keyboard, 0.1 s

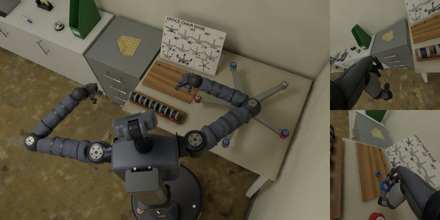R -16 1394 887, 0 100 1, -35 -1 94, 17, tips 17 25 106, 18 68 108, 6 45 63, -10 41 56, -22 41 51. L -540 1309 802, 0 100 0, 1 0 -100, 28, tips 16 -17 107, 16 -77 107, 6 -43 74, -10 -40 66, -21 -39 60. Base. Camera 2300, -9 88 46, 99 11 0

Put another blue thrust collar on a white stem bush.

R> d16 r1 s11 x15
